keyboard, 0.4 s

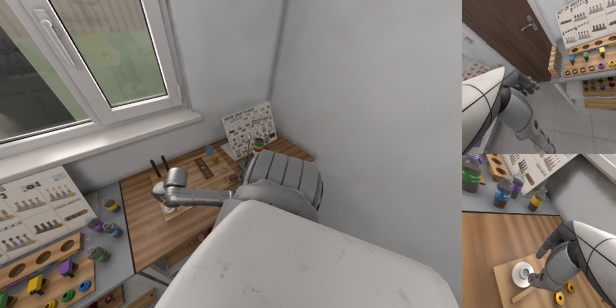R -318 692 380, 0 100 0, -96 0 28, 19, tips 15 26 134, 17 75 135, 6 47 80, -11 43 71. L -570 402 -388, 0 100 0, 91 0 -41, 104, tips 9 10 133, 25 -112 135, 6 -113 135, -11 -113 131. Base. Head -66 44. Camera 774, 0 70 72, 100 0 0

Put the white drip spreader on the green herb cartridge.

R> d1 f32 w1 x1
